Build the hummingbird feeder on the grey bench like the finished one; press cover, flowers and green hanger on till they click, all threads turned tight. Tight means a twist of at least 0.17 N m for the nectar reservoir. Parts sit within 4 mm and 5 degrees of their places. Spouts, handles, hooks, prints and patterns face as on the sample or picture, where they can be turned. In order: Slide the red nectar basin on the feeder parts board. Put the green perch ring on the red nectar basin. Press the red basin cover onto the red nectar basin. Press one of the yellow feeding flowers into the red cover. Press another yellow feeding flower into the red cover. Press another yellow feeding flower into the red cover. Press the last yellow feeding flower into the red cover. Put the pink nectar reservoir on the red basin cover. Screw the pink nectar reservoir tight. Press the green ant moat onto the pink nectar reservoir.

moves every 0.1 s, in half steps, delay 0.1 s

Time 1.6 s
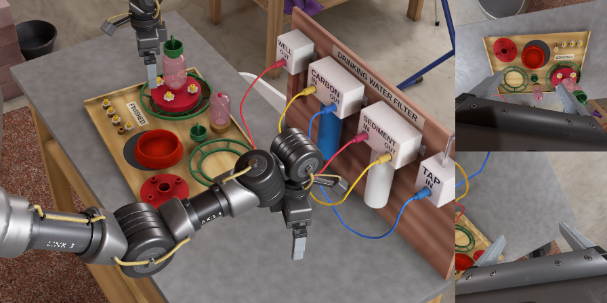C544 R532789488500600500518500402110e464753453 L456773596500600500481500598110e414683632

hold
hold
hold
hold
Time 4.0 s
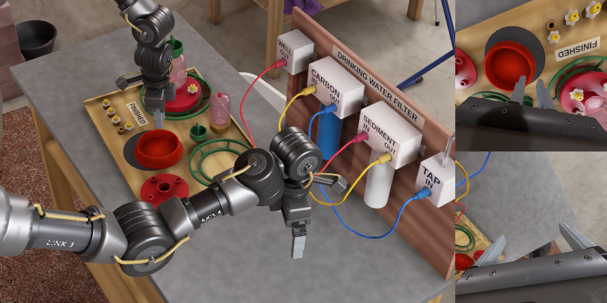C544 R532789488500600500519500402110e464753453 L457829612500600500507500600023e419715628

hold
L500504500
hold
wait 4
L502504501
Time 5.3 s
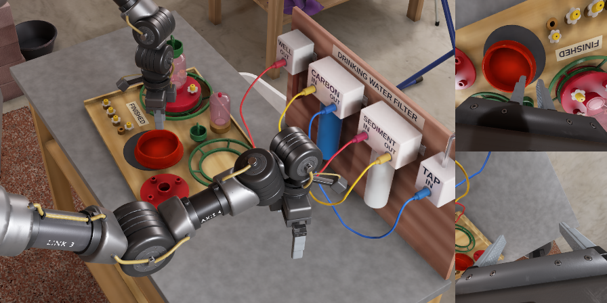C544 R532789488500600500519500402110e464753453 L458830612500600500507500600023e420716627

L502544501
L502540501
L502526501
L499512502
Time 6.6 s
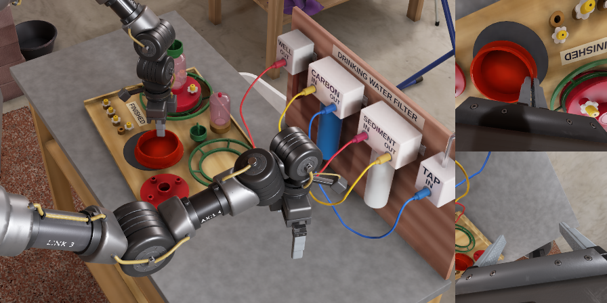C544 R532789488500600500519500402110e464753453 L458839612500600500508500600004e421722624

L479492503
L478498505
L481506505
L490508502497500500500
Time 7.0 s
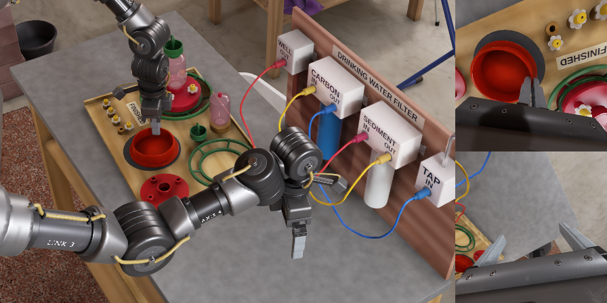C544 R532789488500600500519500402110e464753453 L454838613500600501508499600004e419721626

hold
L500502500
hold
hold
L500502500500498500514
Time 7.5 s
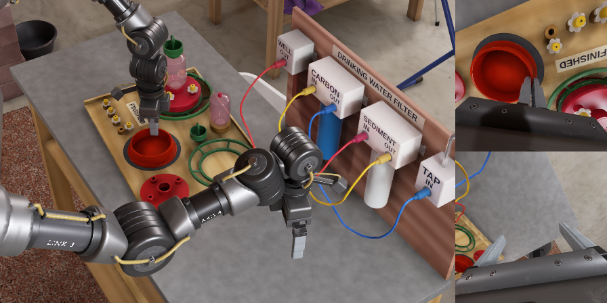C544 R532789488500600500519500402110e464753453 L453839613500600500508500600004e418722626

hold
L500502500500500500500
hold
L500494500e499478507
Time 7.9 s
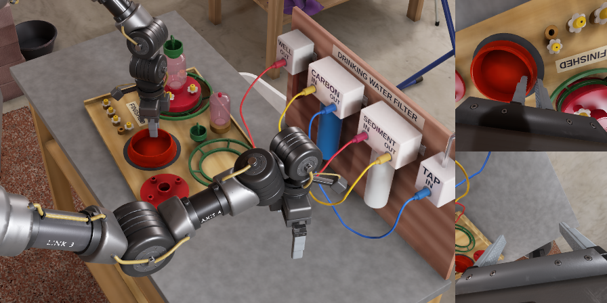C544 R532789488500600500519500402110e464753453 L453839613500600500507500600018e418722626

L500478500
L510464488500506500500
L527460465500516500500
L543466442500524500505
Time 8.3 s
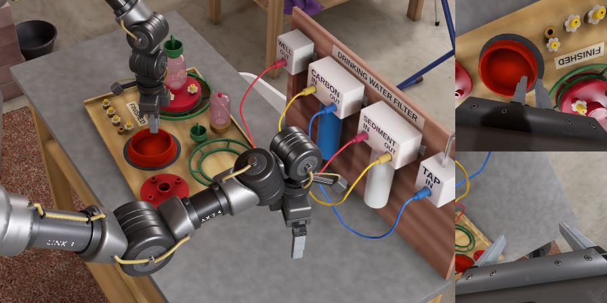C544 R532789488500600500519500402110e464753453 L455833611500600500510500599018e418718628

L555480428500530500500
L561494421500534500500e569488458
L562504419502536501500
L562506419500536500500
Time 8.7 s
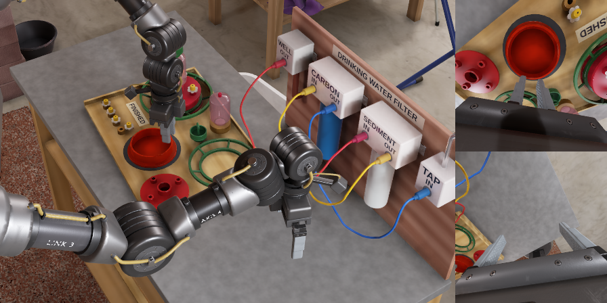C544 R532789488500600500519500402110e464753453 L466829596500600500532500595023e428716622

L562508419500536500500
L561510421500536500500
L556510424500534500500
L548510436500528500500e552492441
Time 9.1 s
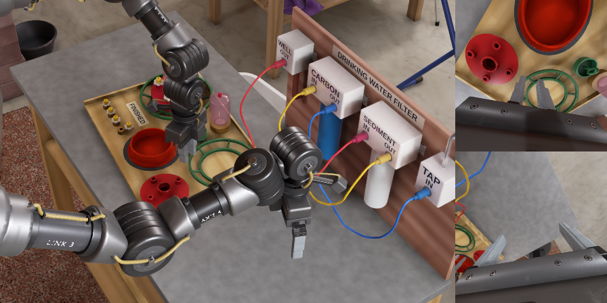C544 R532789488500600500519500402110e464753453 L478831579500600500555500583023e442719608

L537508453500520500500e537490455
L523506470500512500500
L507510488500506500500
L500514500
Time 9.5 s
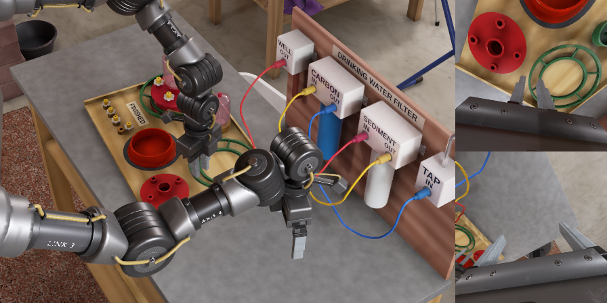C544 R532789488500600500519500402110e464753453 L485832570500600500566500575023e450720597

L499512502
L500510500
hold
L501504498
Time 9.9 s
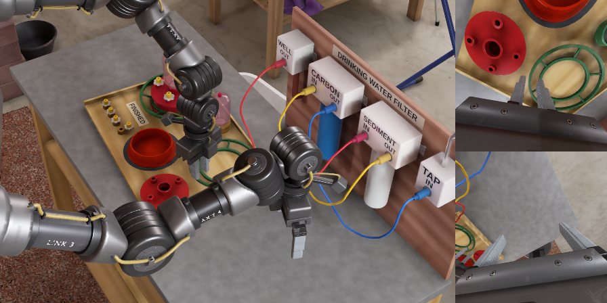C544 R532789488500600500519500402110e464753453 L484834571500600500566500575023e450722596

hold
hold
hold
L501520498500498500500
L503538497500496500500
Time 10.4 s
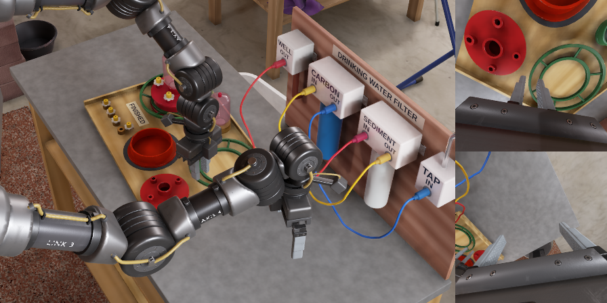C544 R532789488500600500519500402110e464753453 L485834570500600500566500575023e450722596

L503542497500496500500
L503534500e491524498
L500522500
hold
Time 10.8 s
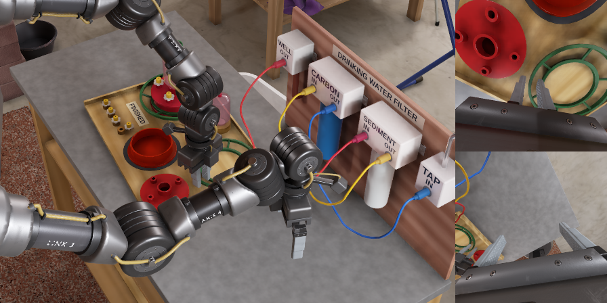C544 R532789488500600500519500402110e464753453 L485841570500600500564500576023e450728593

hold
L501502498500500500477
hold
hold
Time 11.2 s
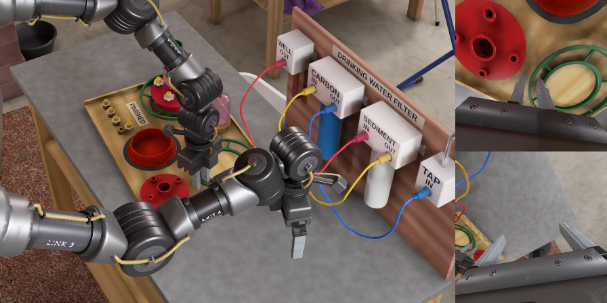C544 R532789488500600500519500402110e464753453 L485842570500600500564500576023e449729593

hold
hold
hold
L500500500
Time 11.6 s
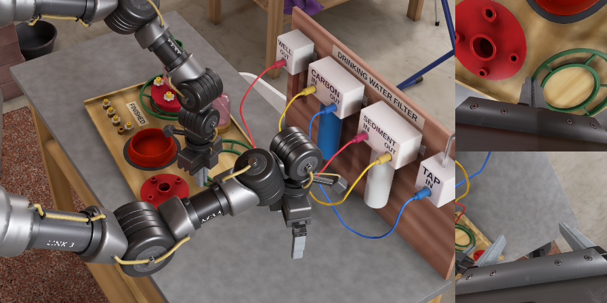C544 R532789488500600500519500402110e464753453 L485842570500600500564500576002e449729593

L500484500
L494466501500502500500
L467454496500508500500
L435450493500514500500
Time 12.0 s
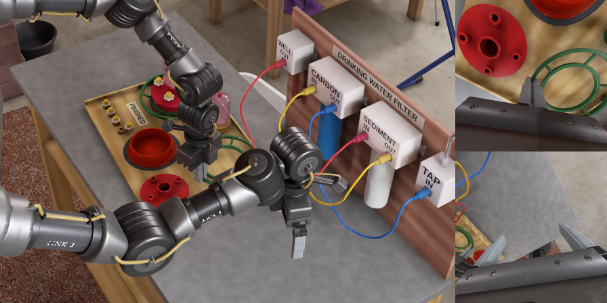C544 R532789488500600500519500402110e464753453 L485838570500600500565500576002e449727595

L412456497500518500500
L401464506500520500500e461456566
L397478523499522502500
L400490542499522502500
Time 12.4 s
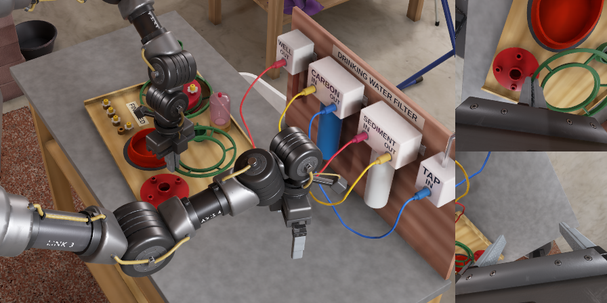C544 R532789488500600500519500402110e464753453 L468829570500600500573499568002e443719608

L403500554499522502500
L407502558500522500500e413490570
L410502558500522500500e411490563
L415502554500520500500e413488555
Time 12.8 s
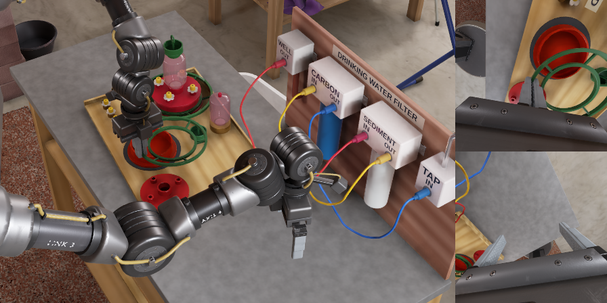C544 R532789488500600500519500402110e464754453 L446827582500600500584500553002e428717622

L433504543502516501500e424490544
L454504530500510500500e439496530
L479508516e467498514
L495512506e486498507
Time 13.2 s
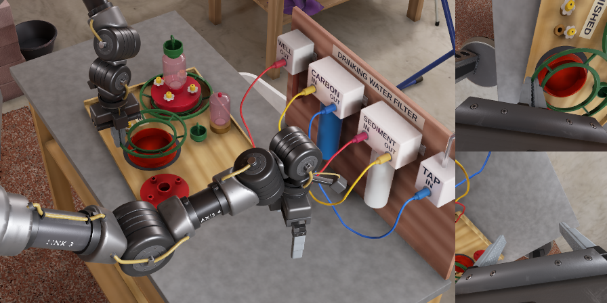C544 R532789488500600500519500402110e464753453 L434827590500600500589500545002e413717631

L500512500e499496502
L501510498e499496502
L500508500e500496500
Le499494502
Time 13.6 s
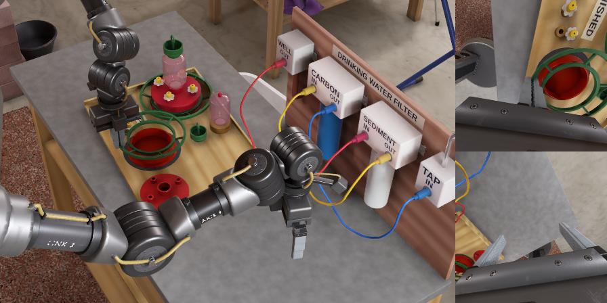C544 R532789488500600500519500402110e464753453 L433829590500600500589500545002e411718631

hold
hold
L500514500505496494500
L498524499509494486500
L497526497510492485500
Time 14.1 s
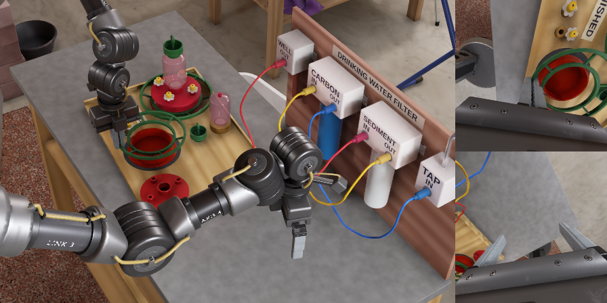C544 R532789488500600500519500402110e464753453 L434830591501600501589498546002e411719631

L496524499507492485500
L497520500505494491500
L500516500
L506510502
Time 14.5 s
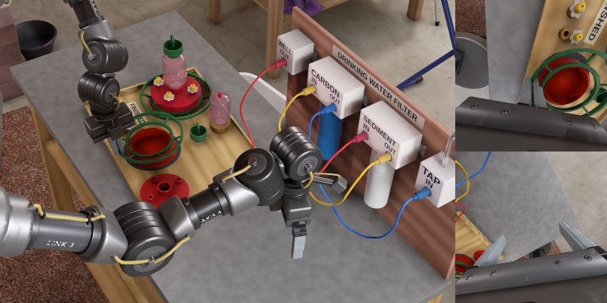C544 R532789488500600500519500402110e464754453 L433835590510599507586488550002e409724630

L507508504
L506506502496502505500
L502502501493502512500
L500502500490500515500
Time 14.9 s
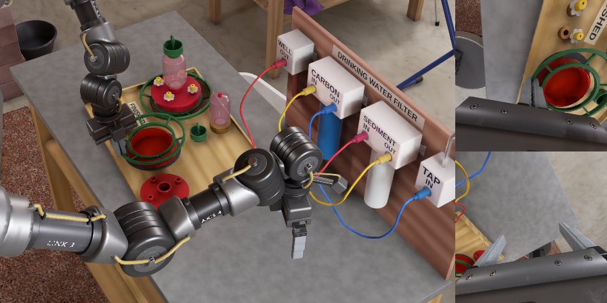C544 R532789488500600500519500402110e464754453 L434836591509599506586489550002e410724630

L500504500493500515500
L500510500495500509500
L500516500
L500522500
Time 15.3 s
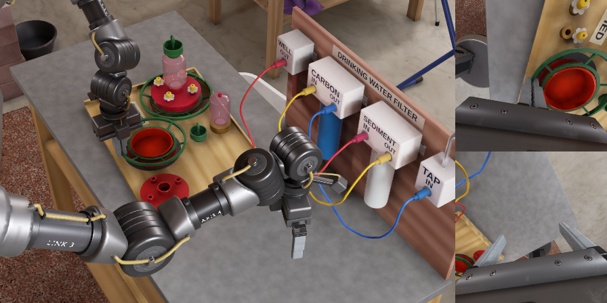C544 R532789488500600500519500402110e464754453 L434836591500600500587500550002e412724629

L500520500
L500514500
L500506500
hold
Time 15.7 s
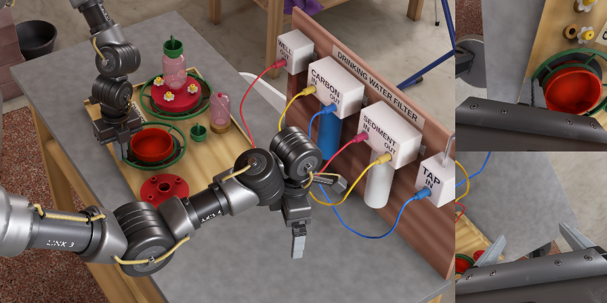C544 R532789488500600500519500402110e464753453 L434840591500600500587500550002e413726628

hold
L500504500500500500516
hold
hold
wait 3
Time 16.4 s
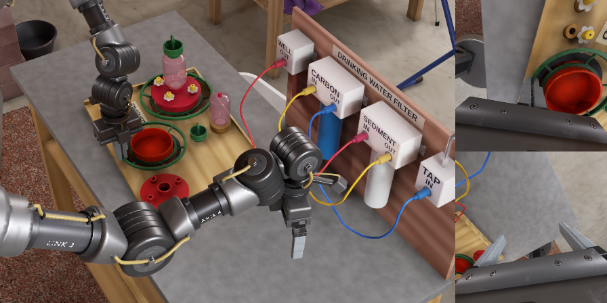C544 R532789488500600500519500402110e464754453 L434840591500600500587500550003e413726628

hold
hold
L500492500
L500474500
L509454492500506500500
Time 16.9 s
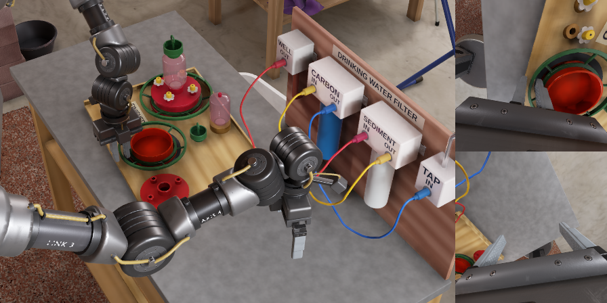C544 R532789488500600500519500402110e464754453 L434840591500600500587500550018e413726628

L525438476500518500500
L545440459500528500533e549458489
L560464443502534501500
L571490434502538501500
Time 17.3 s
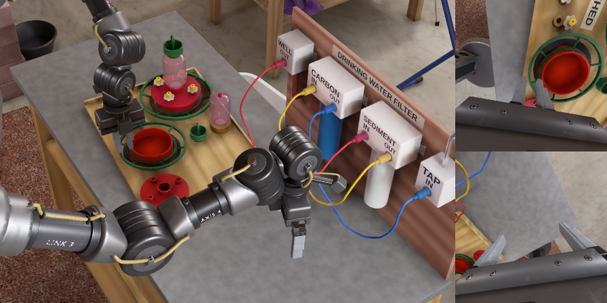C544 R532789488500600500519500402110e464754453 L438828586500600500592500540023e417719628

L575506429499540502500
L573518431499538502500
L571526434500536500500
L557528444501532498500e561506439
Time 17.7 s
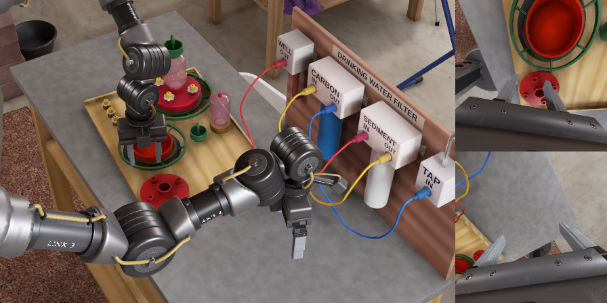C544 R532789488500600500519500402110e464754453 L453827572499600500599501513051e433721616

L544524456500524500500
L528518476500514500500
L512516489
L501514498
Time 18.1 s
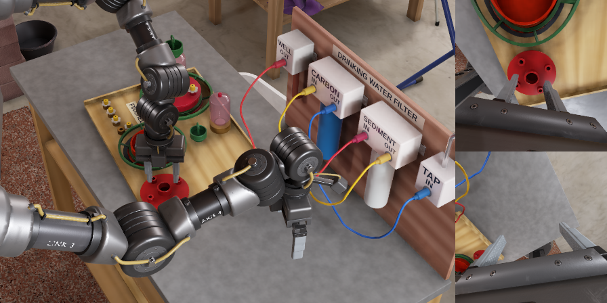C544 R532789488500600500519500402110e464753453 L462831563499600500600501496051e443724605

L499512502
L502508501
L501506498
L501506498
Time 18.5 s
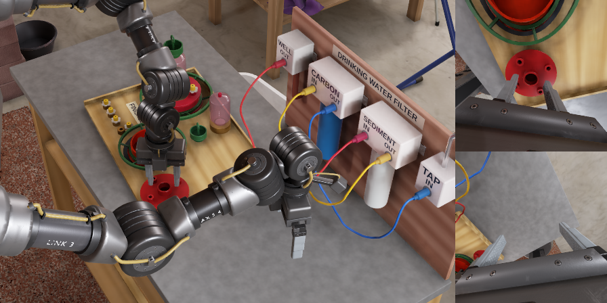C544 R532789488500600500519500402110e464753453 L463834563499600500600501495051e443725604

L500504500
hold
hold
hold
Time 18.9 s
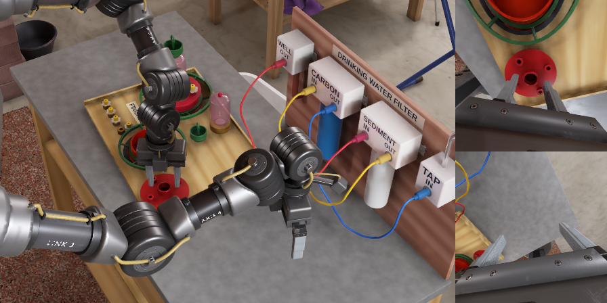C544 R532789488500600500519500402110e464753453 L463834563499600500600501495051e443726604

L500508500
L498516499
L498530499
L498536499
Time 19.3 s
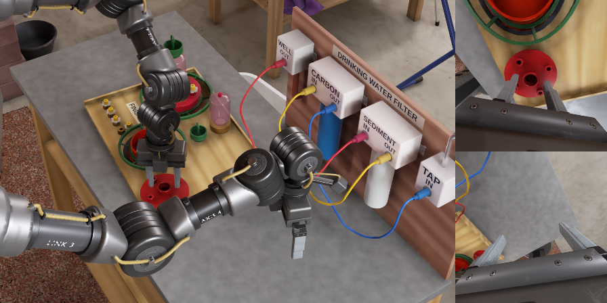C544 R532789488500600500519500402110e464753453 L463835563499600500600501495051e443727604

L500526500
hold
hold
L500502500500500500460
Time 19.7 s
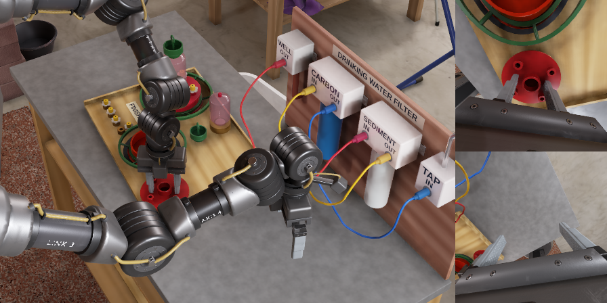C544 R532789488500600500519500402110e464753453 L463840562499600500600501495051e442730602

L500504500500500500460
L500504500500500500460
L500502500500500500460
L500502500500500500465
hold
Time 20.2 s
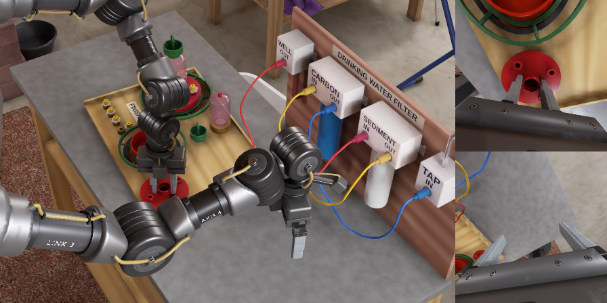C544 R532789488500600500519500402110e464753453 L463840563499600500600501495034e442730602

L500500500
L500486500
L500468503
L496446517500490500500
L490436534500480500500e482440550
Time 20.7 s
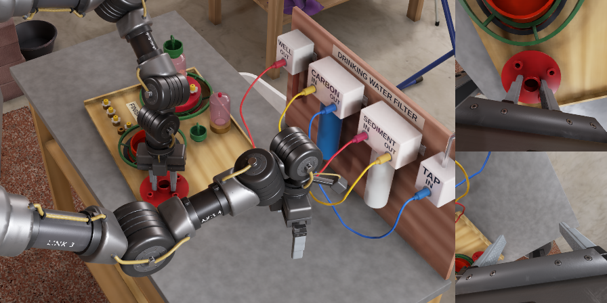C544 R532789488500600500519500402110e464753453 L463837563500600500600500495034e442728604

L483448561500472500500e464444561
L476472582500468500500e448458566
L473490595500464500500e436466567
L473500598500464500500
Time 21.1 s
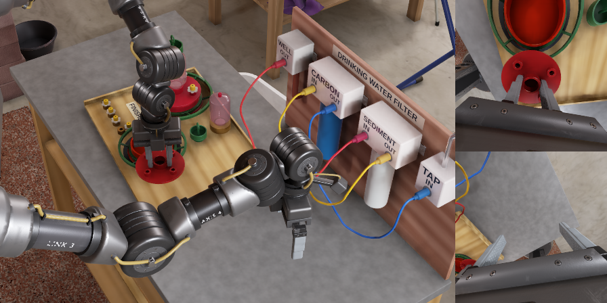C544 R532789488500600500519500402110e464753453 L460826572500600500600500510034e435719615

L475502596500466500500
L475502586500468500500
L479502569500476500500
L486504548500482500500
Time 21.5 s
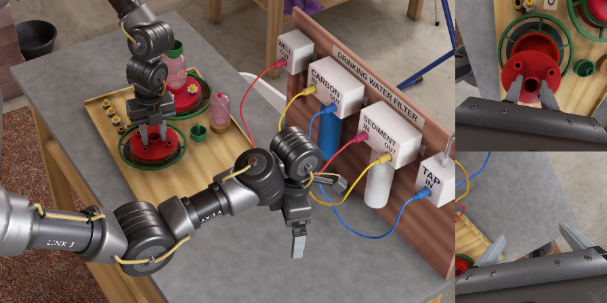C544 R532789488500600500519500402110e464753453 L455826594500600500593500537034e422716626

L496506523
L499510507
L500512500
L501510498
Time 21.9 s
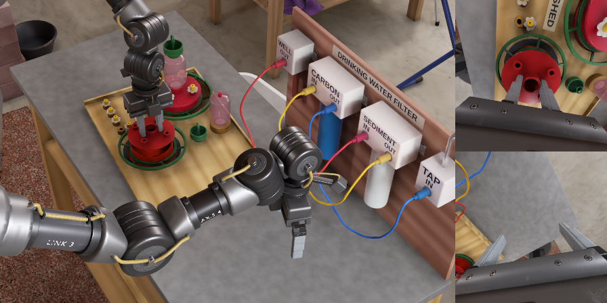C544 R532789488500600500519500402110e464753453 L453827600500600500590500544034e418716628

L501508498
L500506500
hold
hold
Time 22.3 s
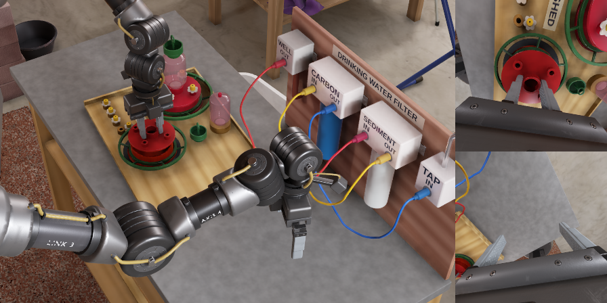C544 R532789488500600500519500402110e464753453 L453828600500600500590500544034e418717628

hold
L500508500502500494500
L500512500506498490500
L500512500507498488500
